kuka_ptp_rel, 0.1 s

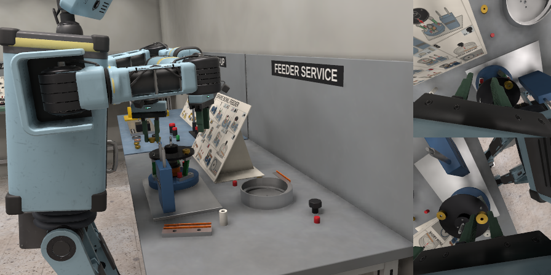R joints 98 -5 -92 112 -90 88 -139, 219 97 190, -1 1 -100, -97 24 2, 25. L joints 106 33 -99 109 95 -83 -141, 403 117 202, 0 0 -100, -60 -80 0, 41. Torso joints 515. Base. Camera 101 -1165 494, 23 94 -24, 97 -25 -6

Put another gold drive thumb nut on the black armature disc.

R: PTP_REL {A1 -0.10, A2 -0.08, A3 -0.14, A4 -0.03, A5 -0.14, A6 -0.08, A7 0.04}
R: GRIP(1.2)
